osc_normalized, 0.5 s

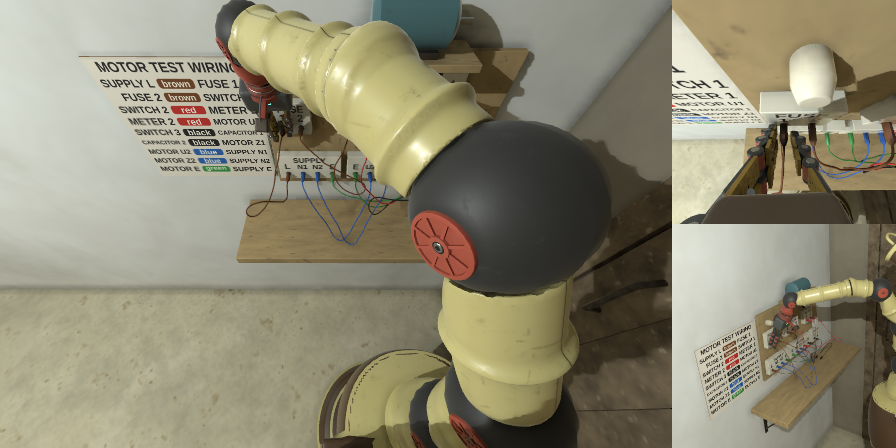R 633 301 342, 46 -1 -89, -1 -100 0, 21. Base. Camera 49 191 742, 59 -3 -81, -4 -100 0

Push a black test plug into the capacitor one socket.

[-0.190, -0.039, 0.122, -0.032, 0.011, 0.087, 0.69, 0.000, 0.000, 0.000]
